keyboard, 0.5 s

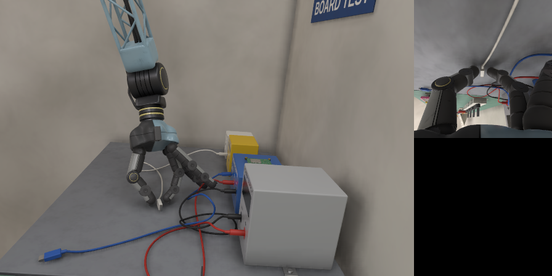R -88 351 676, 18 90 -41, 95 -4 32, 16, tips 0 -20 176, 30 123 159, 0 18 178, -30 124 157. Camera 378, 2 29 96, 100 -7 0

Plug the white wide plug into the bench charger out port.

> a1 f5 s1 index 0 1 -1 ring 0 3 -4
